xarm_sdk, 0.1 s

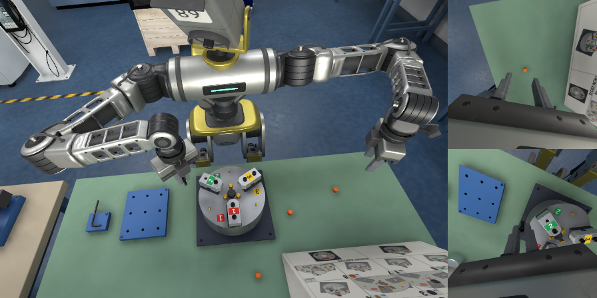R 284 -144 187, 0 -1 -100, -55 83 -1, 12. L 289 400 181, 0 0 -100, 93 -36 0, 42. Base. Camera 610 -21 757, -59 0 -81, 9 99 -6
right.set_servo_cartesian([284.2, -144.4, 186.7, -179.6, -0.1, -146.5])
right.set_gripper_position(90)
left.set_servo_cartesian([289.1, 400.0, 181.4, -179.8, -0.1, 68.7])
left.set_gripper_position(323)
base.move(0.0, 0.0, 0.0)

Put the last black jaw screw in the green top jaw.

right.set_servo_cartesian([274.6, -116.9, 193.7, -179.6, -0.1, -127.5])
right.set_gripper_position(0)
left.set_servo_cartesian([289.1, 400.1, 181.2, -179.8, -0.1, 68.6])
base.move(-0.2, 0.0, 0.0)
